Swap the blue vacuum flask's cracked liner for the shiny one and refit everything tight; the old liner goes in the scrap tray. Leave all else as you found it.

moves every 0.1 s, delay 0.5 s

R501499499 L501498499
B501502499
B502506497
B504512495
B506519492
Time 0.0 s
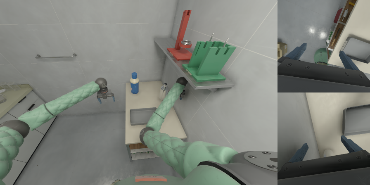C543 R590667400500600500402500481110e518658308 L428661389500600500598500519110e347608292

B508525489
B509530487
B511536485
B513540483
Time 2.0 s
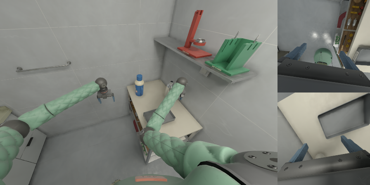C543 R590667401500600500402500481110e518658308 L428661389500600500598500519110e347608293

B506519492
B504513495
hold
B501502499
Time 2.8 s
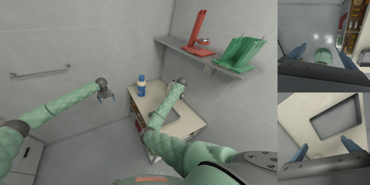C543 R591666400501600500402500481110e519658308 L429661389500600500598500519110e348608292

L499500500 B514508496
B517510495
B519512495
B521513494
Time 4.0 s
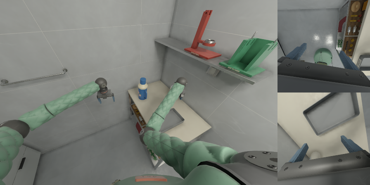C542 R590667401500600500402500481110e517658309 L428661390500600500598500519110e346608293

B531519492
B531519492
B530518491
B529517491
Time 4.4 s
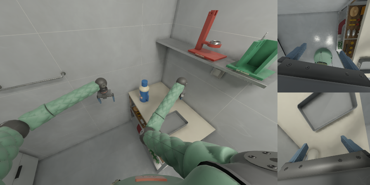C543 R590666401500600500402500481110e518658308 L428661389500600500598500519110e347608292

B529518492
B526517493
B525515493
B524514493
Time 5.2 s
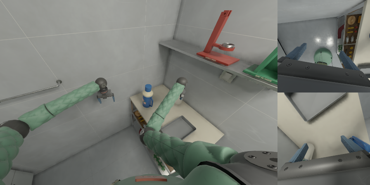C543 R590666400500600500402500481110e518658308 L428661389500600500598500519110e347608292

B513508497
B510506497
B506504498
B503502499
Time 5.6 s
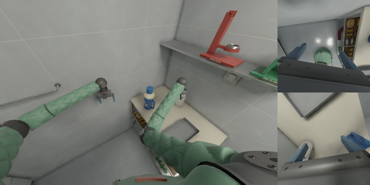C543 R590667400500600500402500481110e518658308 L428661389500600500598500519110e347608292

hold
hold
hold
hold
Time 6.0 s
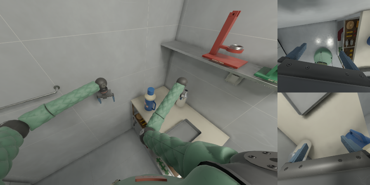C543 R590667400500600500402500481110e518658307 L428661389500600500598500519110e347608292

hold
R500498502502495501460 L507497501
R500497504504490502460 L514494503500501500500
R501497506506486503460 L522491504
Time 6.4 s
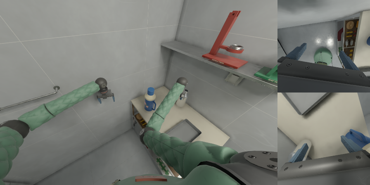C543 R590666400500600500402500481110e517658308 L428661389500600500598500519110e346608292

R501497508507484503478 L527489506500502501500
R500496508508483502500 L530489507500502501500
R500496508509483500500 L530489507500502500500
R500495508509484499500 L530489507500502500500
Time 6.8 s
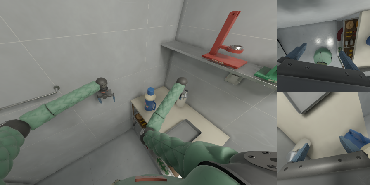C543 R590666401499600503404500474080e519659308 L431661390500600500598500519110e348608294

R500495508509484498500 L530488507500502500500
R500496508509484497500 L530489507501502500500e523497522
R500496508509484496500 L531489507501502500500
R500495508509484496500e508505495 L531490507500502500500
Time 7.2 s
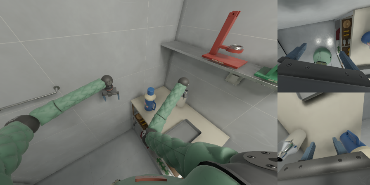C543 R589665405495599513413502450058e522661306 L442656393500600500599500516110e355609302

R501495508510484495500e509506494 L531490508500503500500
R501495508509485493500e511507493 L530491508
R501496507508486492500 L530492507500502500500
R500495508509485491500 L531493507
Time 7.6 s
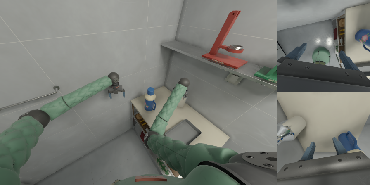C543 R589663409494597525428513432058e526665302 L455652397500600500599500513110e364608310

R500495508509486490500 L530493508500502500500
R501496507508487490500 L530493509500503500500
R501495507507487489500 L530494509
R501494507506487488500 L530495508501502499500
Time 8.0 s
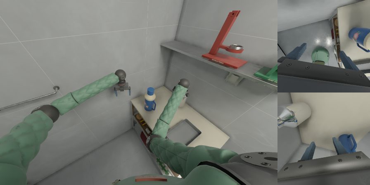C543 R588662413497593536448530420058e530668298 L468649401500600500600500509110e374607318

R500495507506487487500e517506492 L530496509501502499500e529495516
R500495507506488486500 L530496509500502500500
R499495506505488486500 L530496509500502500500
R501495506505489486500 L529498509501502500500
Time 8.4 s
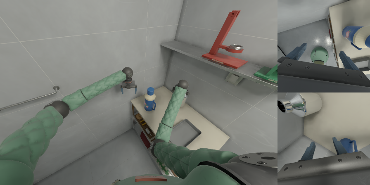C543 R589661417502588547472546416058e537673292 L481647405499600499600501506110e385606325

R501494506504490485500 L529499509501502500500
R500495505503490485500e521504495 L529499509500502500500
R499495504503489485500e520503495 L529499509500502500500
R498496503502489484500 L529500509500503499500
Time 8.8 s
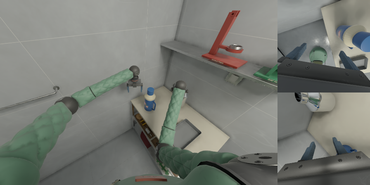C543 R589659421511583555499555417058e546676287 L495646409500600499600500503110e397605331

R497496503502489484500 L529500509
R497497501502489484500 L528500509501502500500
R497498500501490485500 L526499508501502500500
R496498499501490485500e522500495 L522499507e530492507
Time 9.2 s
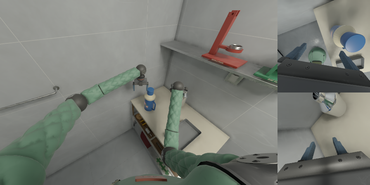C543 R589658423520576561525557421058e555678282 L508646414499600499600501500110e409603336

R495498499501489485500e522500494 L519500506501501500500
R493499497501488485500e525500492 L516499505501502500500
R492501496501487486500e527499491 L513499504
R491501494501487486500e528499490 L511499503
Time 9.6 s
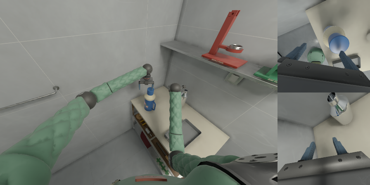C543 R588657425527570567550549429058e566680277 L520647419500600499600500496110e422602339

R490503492501486487500e528498488 L508499501
R489504491502486488500 L503498500
R487504490502485489500 L501497500500503500500
R486506487502484490500 L500498499500512500500
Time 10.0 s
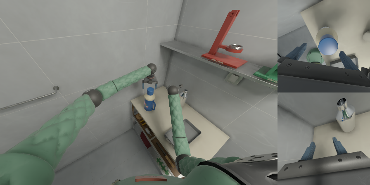C543 R585658424530562573571536440058e577681271 L528647422500600500600500495110e430599341

R485507486503484492500 L499498498500523500500
R483509484504483493500e533493480 L499499498500535499500
R481509482504482495500e536491480 L499499499500544499500
R481510480504481496500e540487481 L499498499500548500500
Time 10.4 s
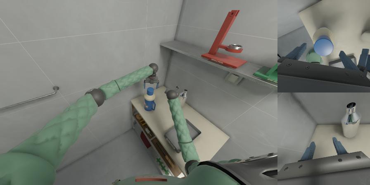C543 R579660420523555581590520461058e590680263 L530648423499600500600500490110e433598341

R481510480504481497500e542484484 L499497499500548500500
R481510479504481497500e543481487 L499498498500548500500
R481510480504481497500e543478492 L499499498500547500500
R480510480504481498500e545475496 L499498499500548500500
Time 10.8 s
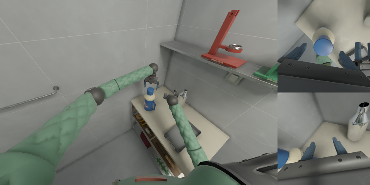C543 R573664414509549587598513483058e605677252 L530648423500600500585500447110e431596342

R480510479504482498500e554466504 L498498499500548500500
R480511478505482498500e563455514 L498499499500548500500
R481510479505482499500e561451522 L499498499500547500500
R483510481504483499500e546459522 L499498499500547500500
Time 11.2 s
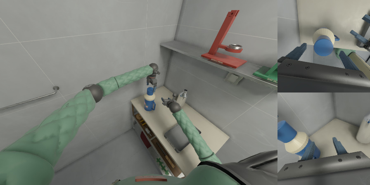C543 R565670406486544589599508512058e623669244 L530648423500600500527500404110e430591344

R486508483503485499500e531468519 L499498498500547499500
R488504486503489499500e522475518 L498498498500547499500
R491502490502492500500 L498497498500546500500
R495501494 L498498498500539500500
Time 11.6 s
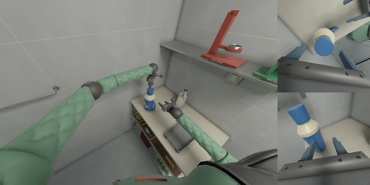C543 R556675397464538585592503538058e647652246 L530648423499600500456500410110e429586345

R498500497500498500500e507491513 L499498498500529500500
Re505493512 L500498499500516500500
L500498499
hold
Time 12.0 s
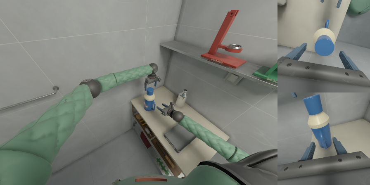C543 R551678391450535579584500554058e657642250 L529648423500600500407500462110e428583346

hold
hold
hold
R498497498 L499498498
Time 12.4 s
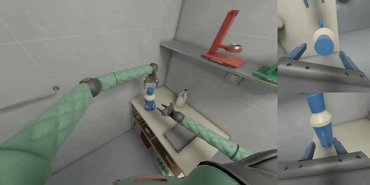C543 R551678391448535578583500555058e659640252 L530648423500600500401500489110e429582346

R498497497 L498497497
hold
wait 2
R491502510 L499512498501501499500
R484506521501501500500 L499526498
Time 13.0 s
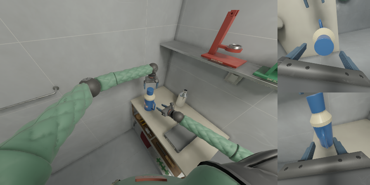C543 R550678391448535578583500555058e659640252 L529648423500600500401500488110e428582346

R480509527 L498536499500501500500e515517496
R480510527 L499535499e518515497
R483508524 L499531498
R485506519 L499525498
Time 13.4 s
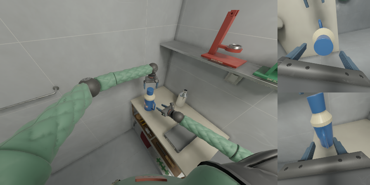C543 R550678391448536578583500555058e658641254 L529648423500600500401500488110e427584346

R490503511 L499514498
R495501504500501500500 L499505497
R497499500 L499500498
hold
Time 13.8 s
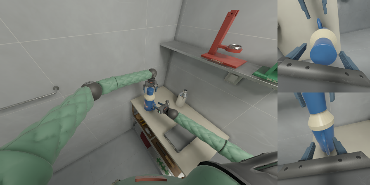C543 R542683403449535579584500554058e649648264 L529664423500600500401500490110e430590344

hold
hold
hold
hold
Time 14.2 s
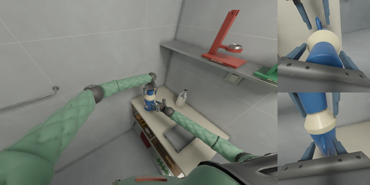C543 R538685408450535579584500554058e646650267 L529670422500600500401500489110e431593343

R499498498500500499460 L499498498500500500460
R499498498500500499460 L499498498500500500460
R499498498500500500460 L499498498500500500460
R499498499500500500460 L499498498500500500460
R499499499500500500473 L499507498500500500490
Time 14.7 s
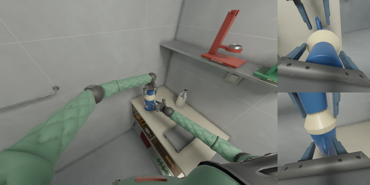C543 R538685408450535579584500554058e646650267 L529670423500600500401500489110e431593343

R499500500 L499512499500500500490
L499512499500500500490
L499511498500500499490
L499511498500500499490
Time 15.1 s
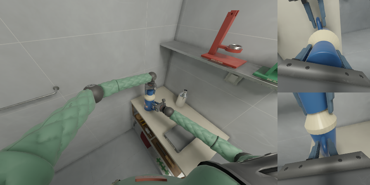C542 R539685409450535579584500554018e646650268 L529667423500600500401500489069e431592345

L499511498500500500490
L499512499500495500500
L500514499500488500500
L500516499500476500500
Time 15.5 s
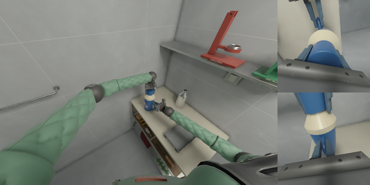C542 R539685409450535579585500553014e646650269 L529667424500600500401500489071e432592345

L500516499500464499500e511513497
L500516499500456499500e510514496
L500516499500451499500e510517495
L500516499500448499500e509518494
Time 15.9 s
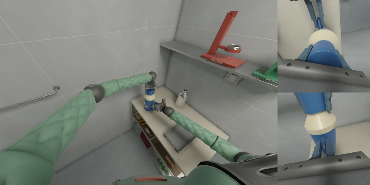C542 R539685410450535579584500554014e646650270 L529667424500600500401500483070e432592345

L500515499500448499500e509517494
L500514499500448499500e509517494
L500514499500449499500e508517494
L500513499500449499500e509517494
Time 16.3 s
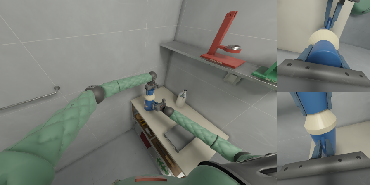C542 R539685410450535579585500553014e646650270 L530667425500600500436500423070e433595345

L500512499501448499500e508518493
L500511499501448499500e508517493
L500511499501447499500e509517493
L500510499501449499500e509516493
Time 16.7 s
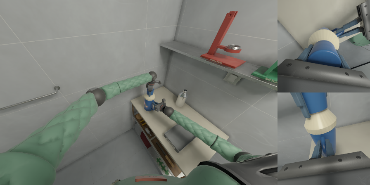C542 R539684410450535579585500553014e646650270 L530666425499600500498500400070e434598344

L500509499501449499500e509516493
L500508499501448499500e509516493
L500508499501448499500e510516493
L500507499501448499500e511516493
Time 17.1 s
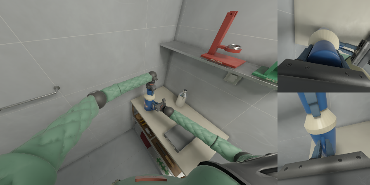C542 R539684410450535579585500553014e646650269 L530666424499600499569500428070e435603341

L500506499501449499500e511515492
L500505498501448499500e512516492
L500505499501448499500e513514493
L500504499501447500500
